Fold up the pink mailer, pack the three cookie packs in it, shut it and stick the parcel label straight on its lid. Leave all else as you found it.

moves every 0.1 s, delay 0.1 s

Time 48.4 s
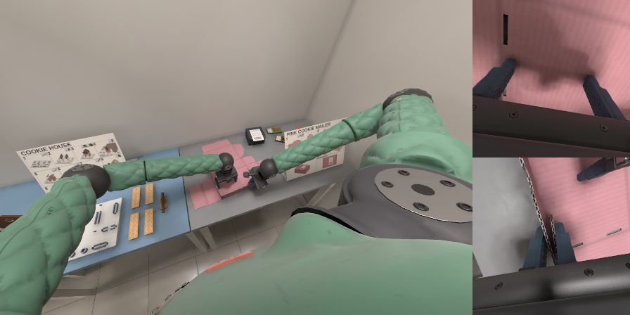C550 R518698364468594512465476591013e637573364 L485706370500600500591500542097e382606313 E471550

R499481510497502497500
R500465522494506494531
R500466531491514494500
R500476533490522495500
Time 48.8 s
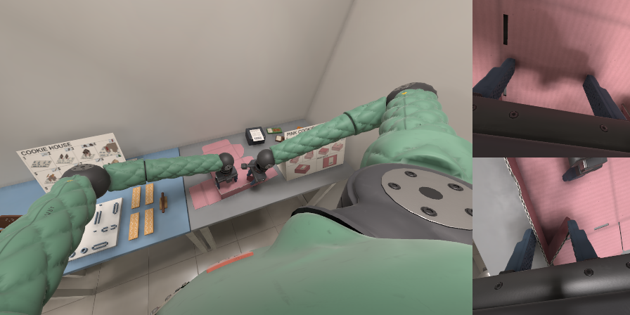C550 R518687372475597507474486596047e638567365 L485706370500600500591500542097e382606313 E471550

R501485536491526496500e492491508 L499515498
R502493533492528496500
R504499530494528497500
R505503529495528497500
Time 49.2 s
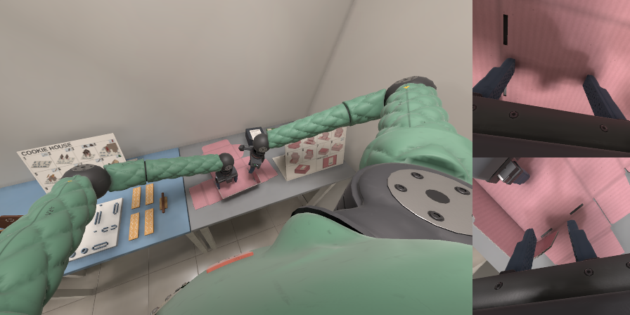C550 R519685386483598503513499599045e635565367 L485707370500600500591500542097e383606312 E471550

R505506531495529497500
R505508530495528497500e487504510
R506509530495528498500e487502510
R505508529495528498500
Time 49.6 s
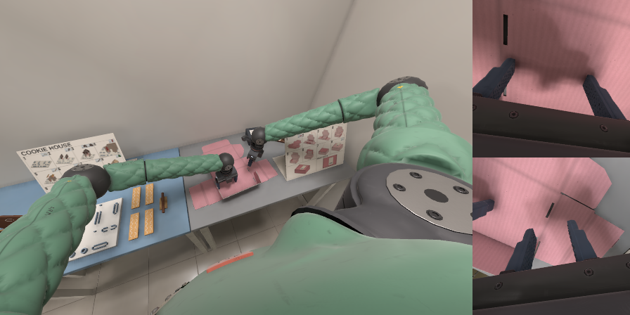C550 R522688399487599501553505584045e631566370 L485706370500600500591500542097e382606312 E471550

R505508529495528497500
R505509528495528497500
R506509528495528497500
R505511527496526497500
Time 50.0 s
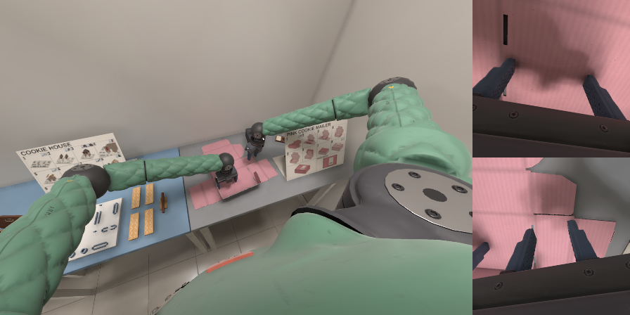C550 R524692412492600498584508554045e627569373 L485706370500600500591500542097e382606312 E471550

R502524517498516498500e481511511
R499536505e479516511
R499525499e485514507
R500508498e493506503
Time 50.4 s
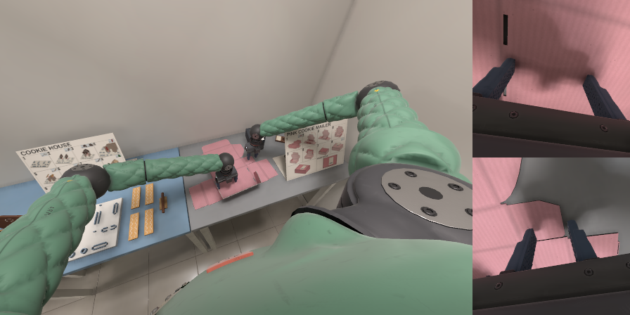C550 R525704417493600496591508541045e621573376 L485706370500600500591500542097e382606312 E471550

hold
hold
hold
hold
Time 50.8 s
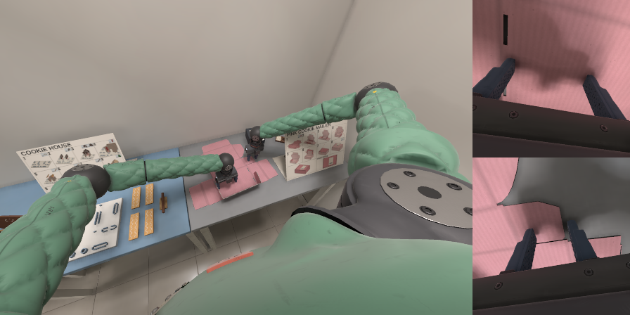C550 R525704417493600497591508542045e621573376 L485706370500600500591500542097e382606312 E471550

R498499500
R498499500500501500500
hold
hold
R499503500500499500500
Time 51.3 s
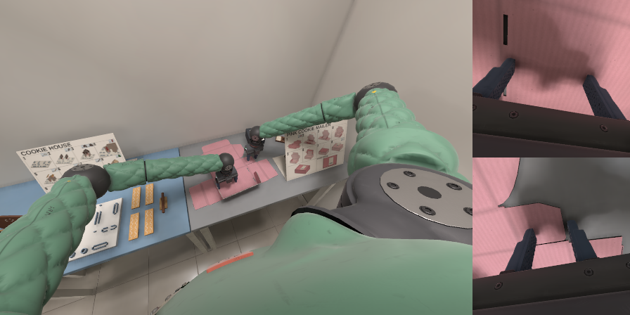C550 R525704417493600497591508541045e620574376 L485706370500600500591500542097e383606312 E471550

R498507501
R497505500
R495500499
R494499497
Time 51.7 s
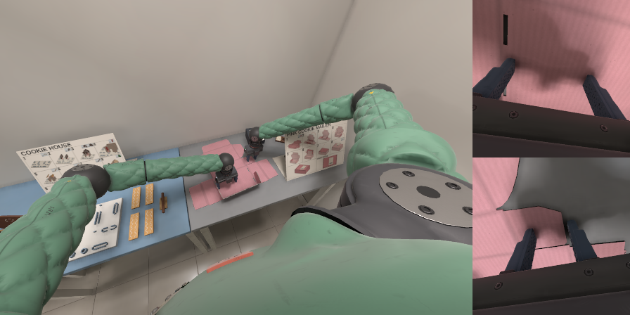C550 R524706417493600497591508542045e619575377 L485706370500600500591500542097e382606312 E471550

R494499496
R496495497
R496491497
R495485496
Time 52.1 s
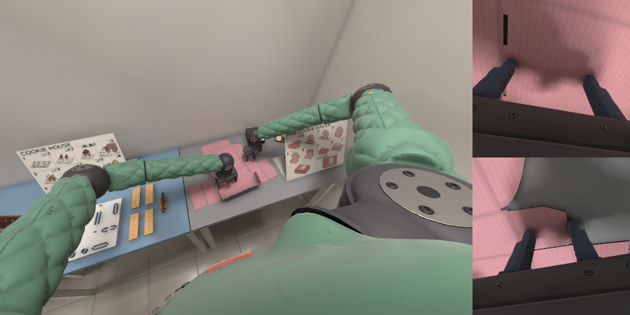C550 R522706417493600497591507542046e619574377 L485706369500600500591500542097e382606312 E471550

R493482495
R490480494
R490484494
R500503499e496503502
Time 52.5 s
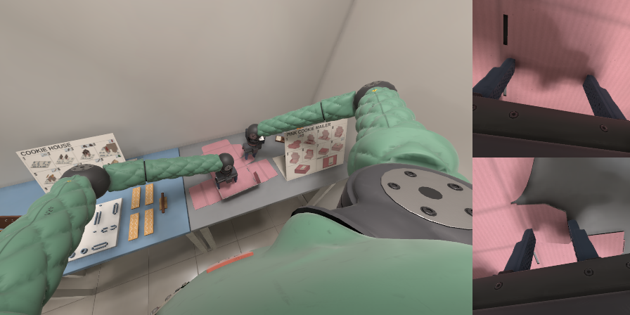C550 R521698416494600497591507541047e620572377 L485706370500600500591500542097e382606312 E471550

R511523504e494510502
R510525503e495511501
R504514500e494508502
R498505498e493505503
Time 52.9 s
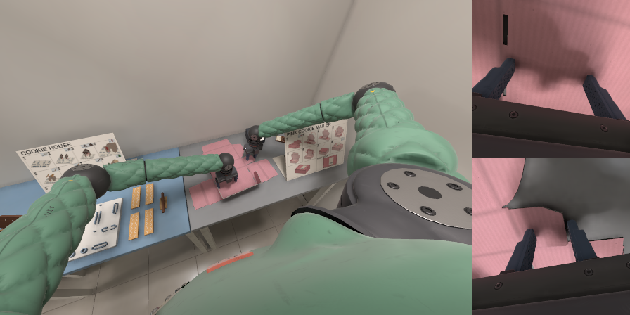C550 R524705417493600497591508542045e619574377 L485706370500600500591500542097e382606312 E471550

R495501497e492504504
R494499496
R495499497500500501500
R495495497499500503500
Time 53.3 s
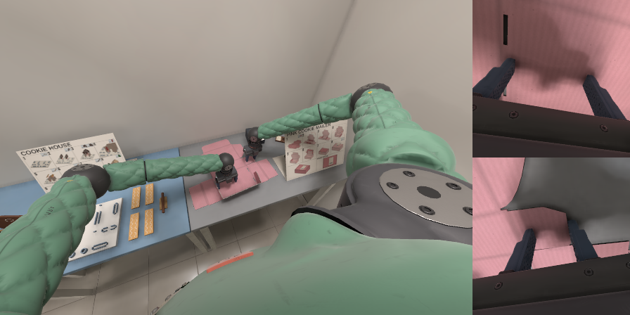C550 R523706417493600497591507542047e618575377 L485706370500600500591500542097e382606312 E471550

R495491496498500505500
R495487496497500507500
R494486496496500509500
R493486496495500510500
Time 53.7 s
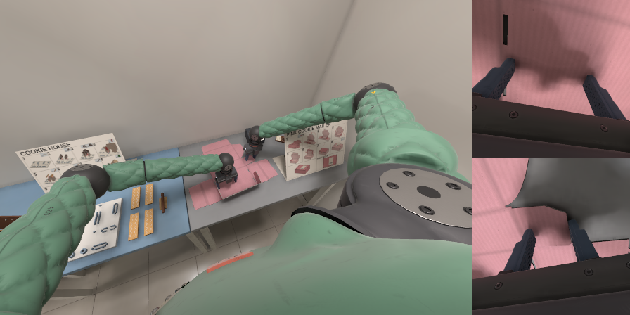C550 R522703416487599494590514541047e622573375 L485706369500600500591500542097e382606312 E471550

R492486495495500511500
R490487494496499510500
R491489494496499508500
R494493496497500505500
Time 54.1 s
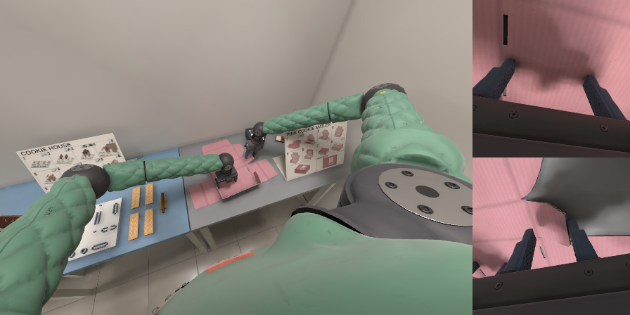C550 R519697415474596488587529540045e626573373 L485706370500600500591500542097e382606312 E471550

hold
R499498499500500501500
hold
hold
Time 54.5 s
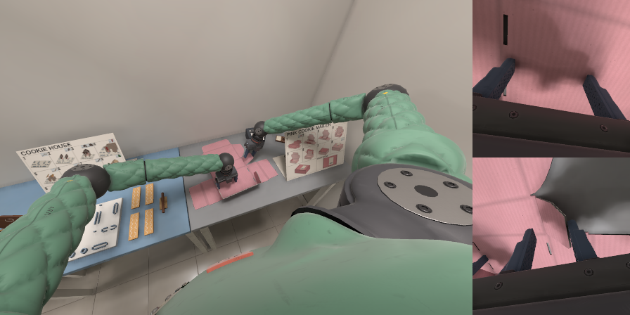C550 R519696415471595487586532540045e627573372 L485706370500600500591500542097e382606312 E471550

hold
R495492496500500501500
R489486493499500502497
R481484491e492498506
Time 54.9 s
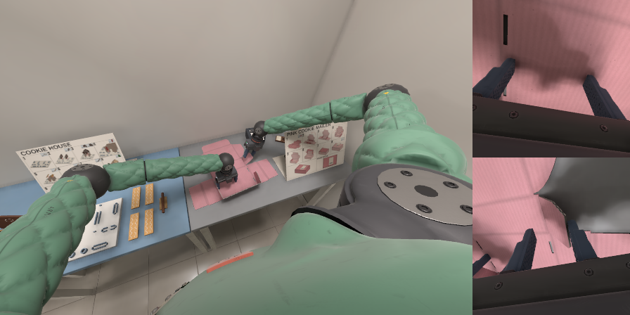C550 R516694414469594486585534540045e627573372 L485706370500600500591500542097e382606312 E471550

R477487489e488497509
R473492487501500499496
R471498486502500497491
R474506486502500496500
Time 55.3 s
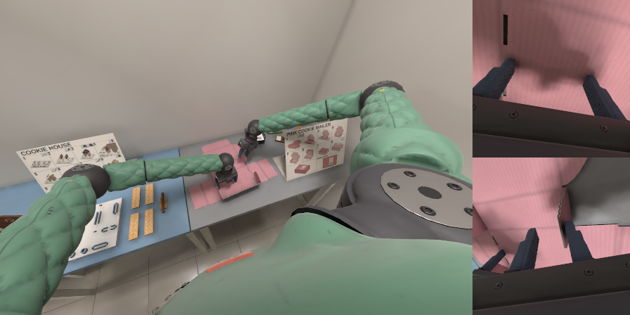C550 R506691409471595487586532540033e621572376 L485706370500600500591500542097e382606312 E471550

R476512487502500496495
R481516490502500496500
R485518493502500496500e472510513
R490517495502500496500
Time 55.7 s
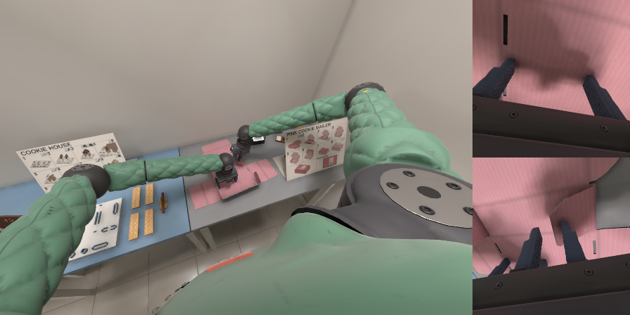C550 R497697405477597490588525541028e612576381 L486706370500600500591500542097e383606312 E471550

R492515496502500496500
R496511497502500496500
R498506498
R499503498
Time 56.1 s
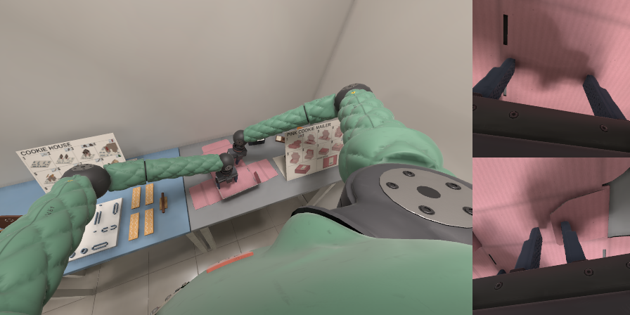C550 R495703404482598492589520541028e607578383 L486706370500600500591500542097e383606312 E471550

R501498499500500499507
R510481504501500498500
R519464508502499496520
R525461510503493495500e516478496
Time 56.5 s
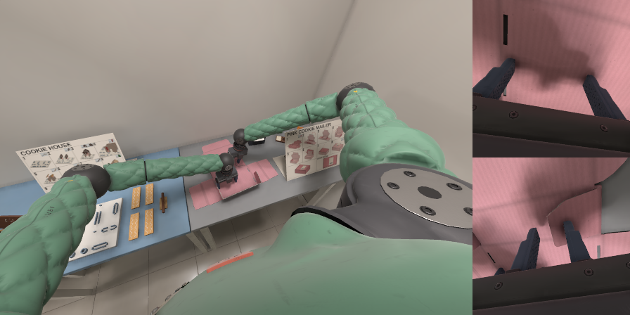C550 R499696406485599493589517542048e611574382 L486706370500600500591500542097e383606312 E471550

R526467510503485494510e511479498
R521478507502478494500
R516486505502473495510
R511492502501471496500
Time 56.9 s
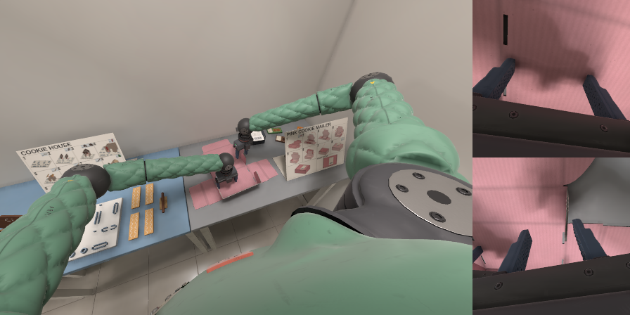C550 R508685410494600494574508567068e616567380 L485706370500600500591500542097e382606312 E471550

R509494501501470497509
R507495501500470498500e494495504
R506495501500470498510e492494505
R505496500499471499500
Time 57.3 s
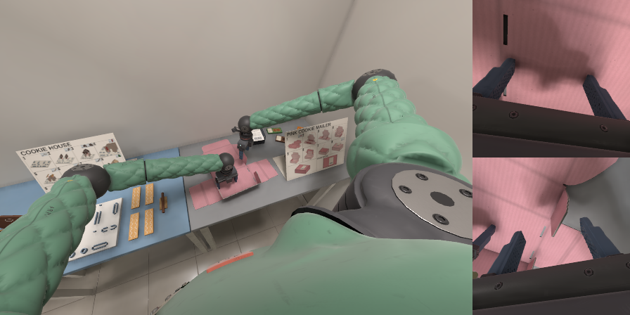C550 R512684410500600494537506593087e615564381 L486706370500600500591500542097e383606312 E471550

R503498500498470500509
R502500499497471500500
R500501499497470500510e489501506
R499503498497470501500
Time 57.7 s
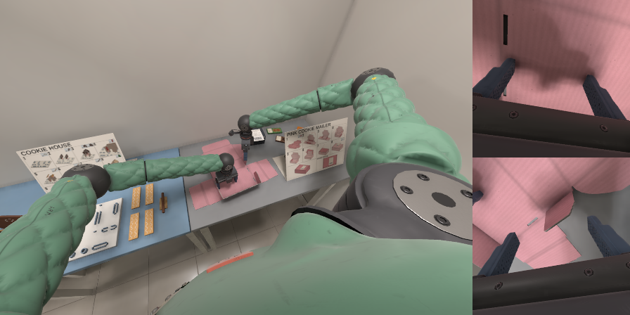C550 R513684410503599491493510599106e614564382 L485706370500600500591500542097e383606312 E471550

R499507498496472501504
R500521497497477501500e484510507
R500531496498484501500e481513508
R502522493499492500500e489511504
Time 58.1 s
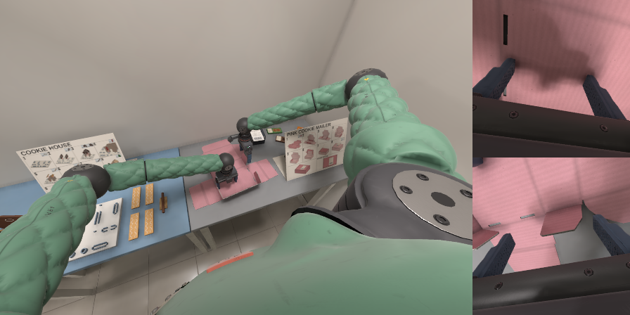C550 R513692410505599487460514591110e609567384 L486706370500600500591500542097e383606312 E471550

R504507490e498507500
R506493487e506500497
R507486485e509496496
R508484481e511494495
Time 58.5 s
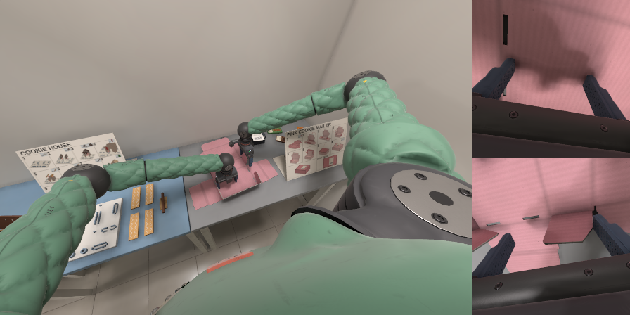C550 R515692405506599488458513590110e613566382 L486706369500600500591500542097e383606312 E471550

R509487478e510496495
R511491476
R512494474
R513497472
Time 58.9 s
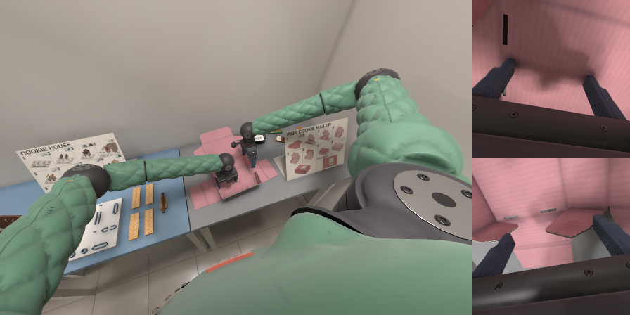C550 R519687397505599490458512590110e620564378 L486706370500600500591500542097e383606312 E471550

R511501474
R508503482
R503504492
hold
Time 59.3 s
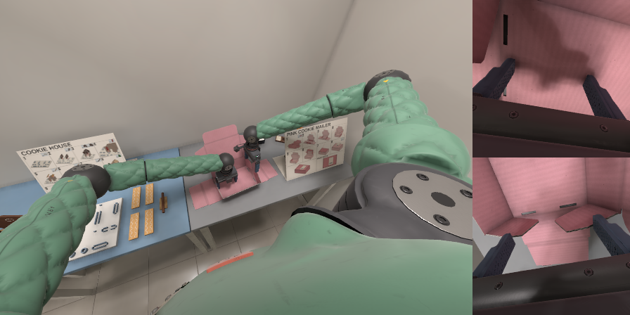C550 R521686391505599490458511590110e623564377 L485706370500600500591500542097e382606313 E471550

hold
R505506487
R509507478497500499500e501502499
R508509480500500500500
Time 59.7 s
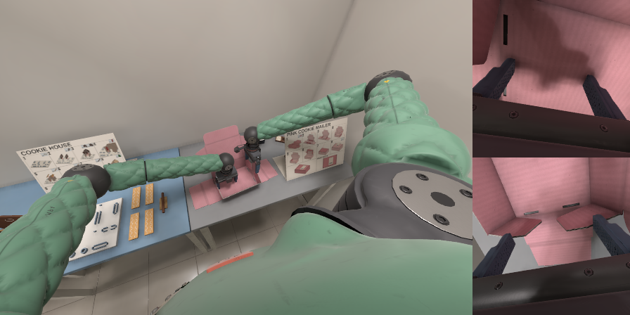C550 R523687387505599489458512590110e625564375 L486706370500600500591500542097e383606313 E471550

R503508491504500502488
R499507500506500503500
R496507504506500503470
R497508503504500502500
